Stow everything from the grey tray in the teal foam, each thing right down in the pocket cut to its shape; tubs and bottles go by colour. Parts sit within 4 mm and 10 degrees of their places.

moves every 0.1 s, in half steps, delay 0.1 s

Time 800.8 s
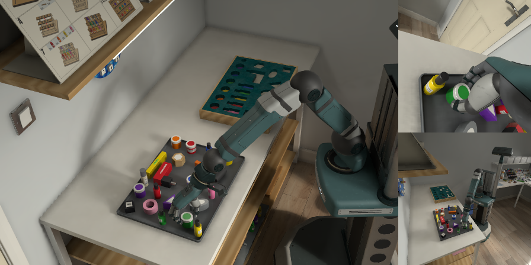C541 R470824513500600500406500465034t515521624i521569626m504570625e566726553

R504444518500504500500
R509430535500506500500
R517434564499510498500t501511498i499493499
R521450588499516498500
R523466604500518500500
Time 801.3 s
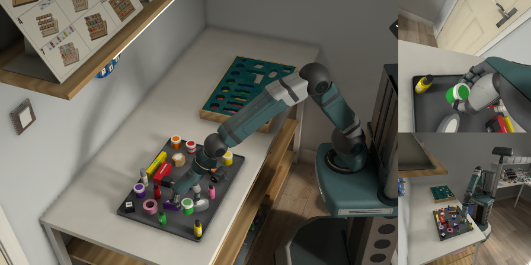C541 R472809522500600500405500470033t515521624i521569625m504570625e576719560

R525478610500520500500
R526488612500520500500
R525492614501522497500
R525494614501522497500
R525496616500524500500
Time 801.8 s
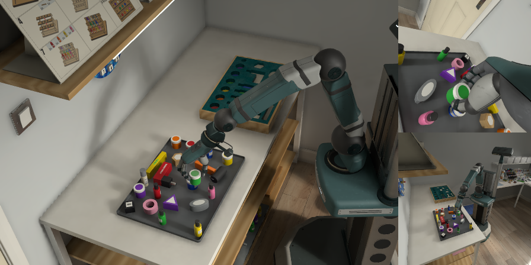C541 R479805549500600499401500488033t515521624i521569626m504570625e587715567

R525496616500524500500
R525496616502524499500
R525496616502524499500
R528494618500526500500
R528494618500526500500
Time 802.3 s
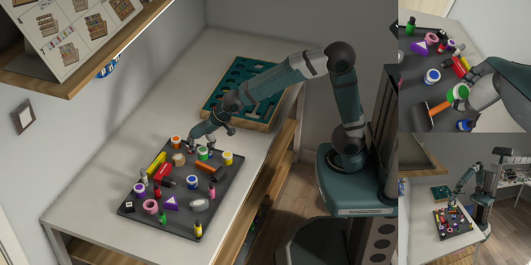C541 R485804574500600499400500507033t515521624i521569626m504570625e594713571

R526496618500526500500
R526496618502526499500
R526494618502526499500
R528494618500526500500
R529494619500528500500
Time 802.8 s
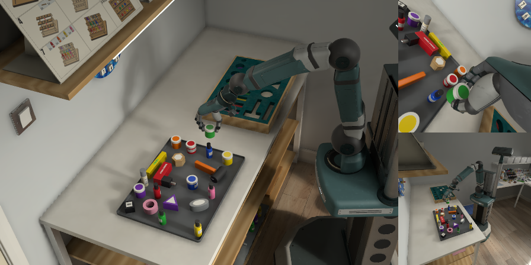C541 R493802605500600499405500533033t515521624i521569626m504570625e597712575

R529496619500526500500
R528496618502526499500
R528496618502524499500
R530494617500524500500
R530494617500524500500
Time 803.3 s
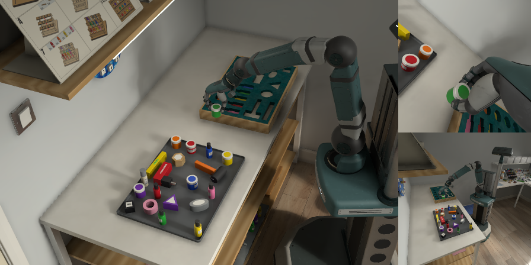C541 R499801631500600499414500551033t515521624i521569626m504570625e595713579

R531496619500524500500
R528496618502522499500
R530496617502522499500
R530496617502520499500
R529496615502520499500
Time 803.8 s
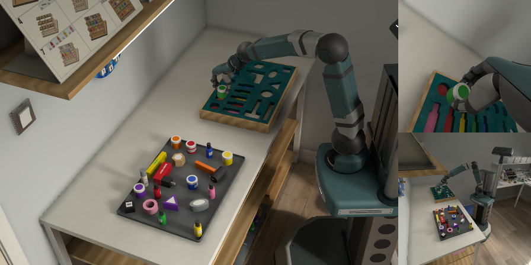C541 R506800662500600499428501569033t515521624i521569626m504570625e590716591

R529498615500520500500
R530500612500518500500
R529508609502516499500
R527518599503514501500
R523536581503512501500
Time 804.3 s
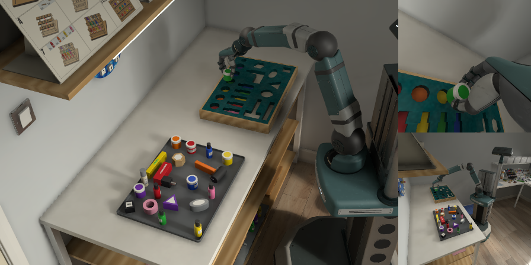C541 R513800690500600499440501580033t515521624i521569626m504570625e585723605

R518548562501508502500
R509550537500504500500
R505540515500502500500
R503522501
hold
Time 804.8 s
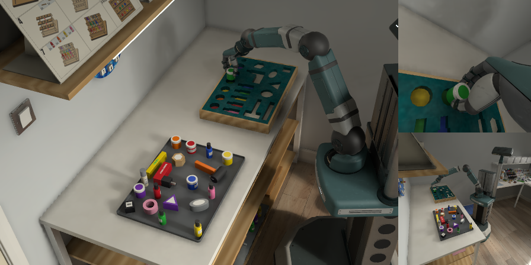C541 R516811701500600498444501583033t515521624i521569626m504570625e582728611

hold
hold
hold
R496502501
R492506501499498498500
R492510501497498497500
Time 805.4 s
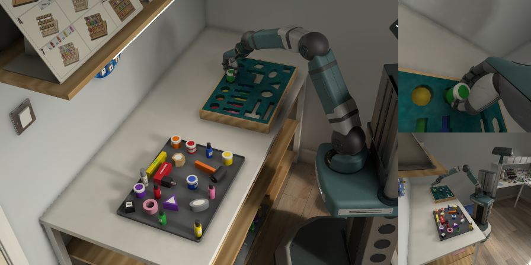C541 R515812701500600499444501583033t515521624i521569626m504570625e582728612

R496510499
R498510501
R500510500
R500510500
R500510500
